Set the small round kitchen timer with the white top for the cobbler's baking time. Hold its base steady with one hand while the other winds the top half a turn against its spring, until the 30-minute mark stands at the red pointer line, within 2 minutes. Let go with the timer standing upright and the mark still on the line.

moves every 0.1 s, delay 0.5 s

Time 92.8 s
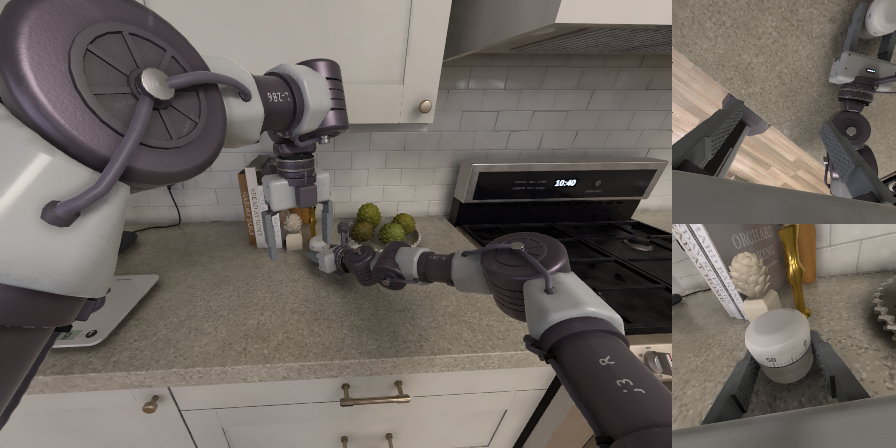C527 R483607420445531577582500558061e567558324 L482569358500600500583500555104e466505293

R500499498
hold
hold
hold
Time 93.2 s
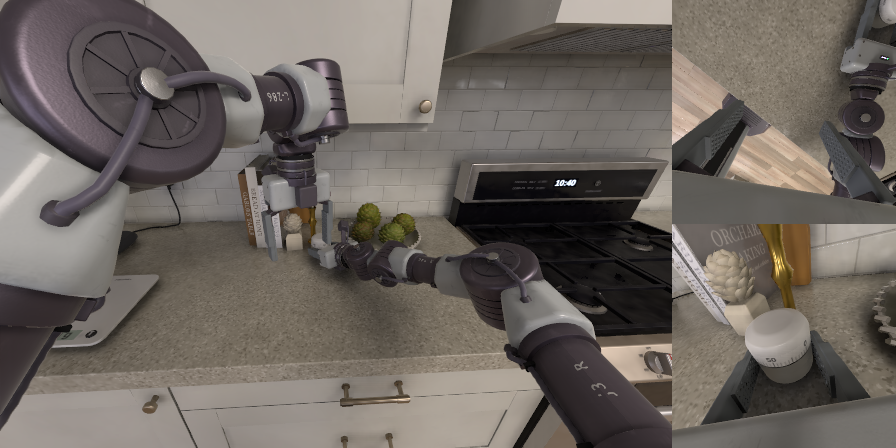C527 R484610427445531578582500558061e561563325 L482569358500600500583500555104e466505292

R499499498500500500516
hold
hold
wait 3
R501498497500500500527
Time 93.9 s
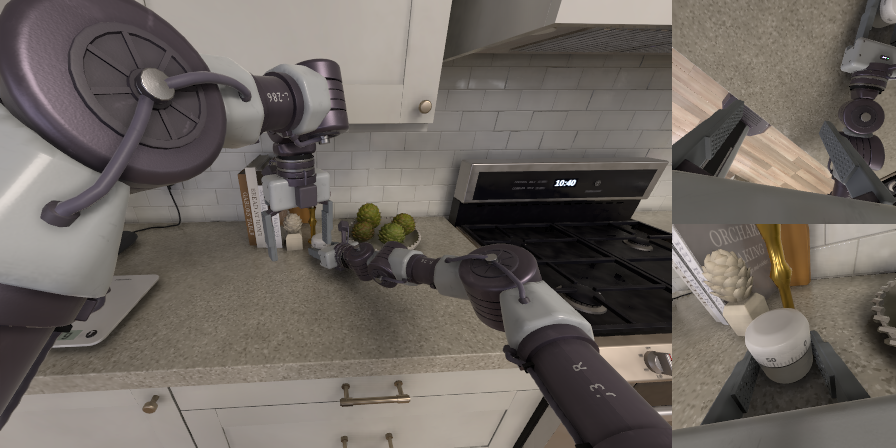C527 R484610427445531578582500558061e561564325 L482569358500600500583500555104e466505293

R503496493
R508491487
R513486480
R518482473e529479494
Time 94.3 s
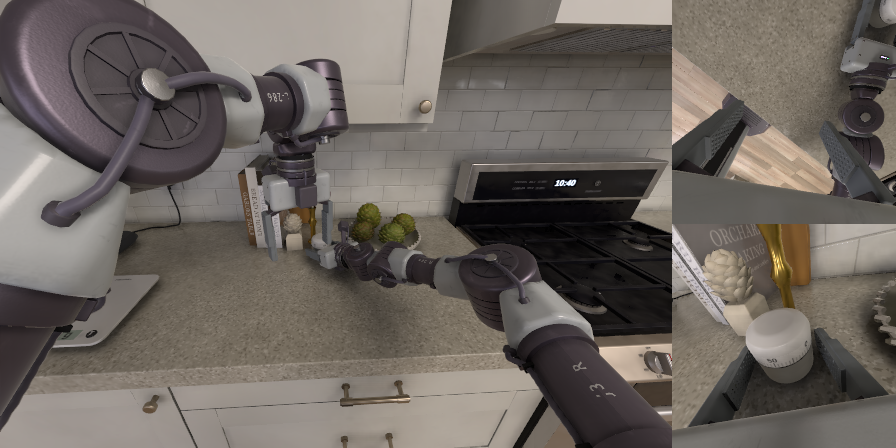C527 R484610427445531578582500558077e561564325 L482569358500600500583500555104e466505293

R521480468
R521480467
R518482470
R514485476
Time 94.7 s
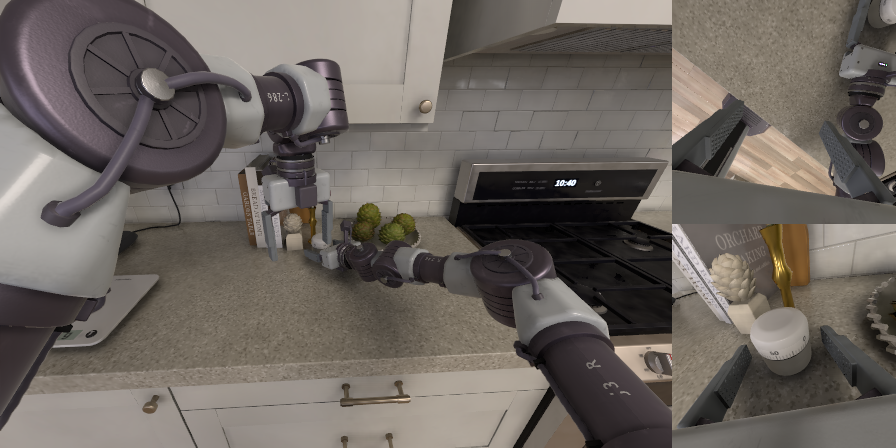C527 R486608424445531578582500558098e564562324 L482569358500600500583500555104e466505292

R509490484
R504494491
R501497496
hold
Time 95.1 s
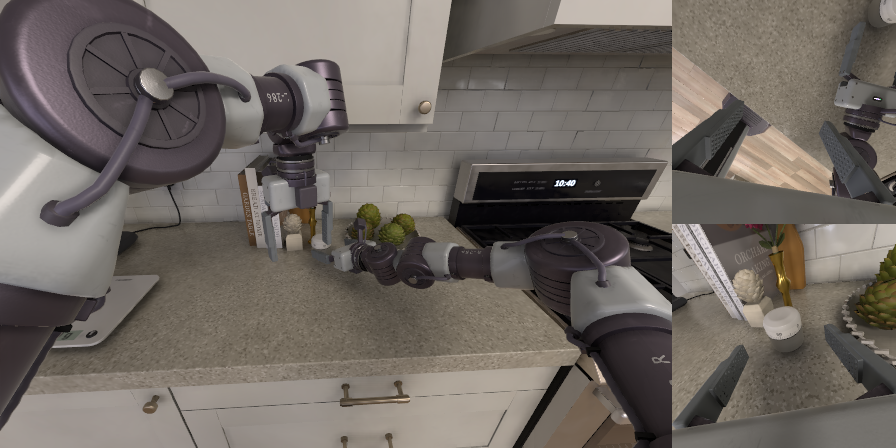C527 R495600411445531578582500557104e579552321 L482569358500600500583500555104e466505293

hold
hold
hold
hold
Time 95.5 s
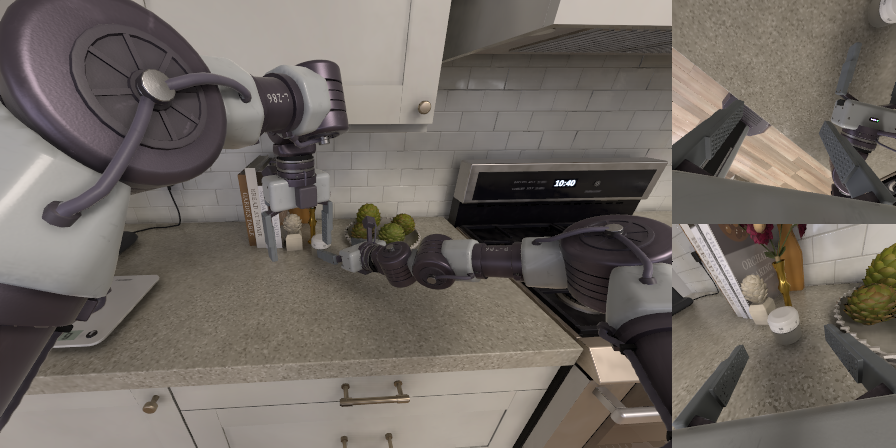C527 R499596406445531578582500558104e587548317 L482569358500600500583500555104e466505293

hold
hold
hold
hold
